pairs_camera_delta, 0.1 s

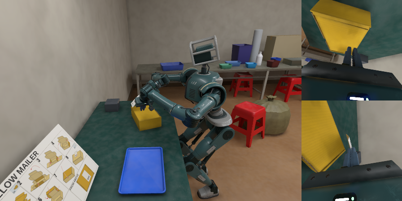R -61 -40 1334, -82 58 -1, -51 -73 -46, 0. L -57 56 1205, -15 54 83, -95 16 -28, 6. Base. Camera 672, -4 -92 -39

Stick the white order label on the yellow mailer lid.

R: position x=+28 y=+9 z=-24 rotation rx=-0.1 ry=-2.3 rz=-1.0 grip=+1 | L: position x=+0 y=+0 z=+0 rotation rx=+0.0 ry=+0.0 rz=+0.0 grip=+2 | base forward=+0 left=+0 turn_left=+0.0
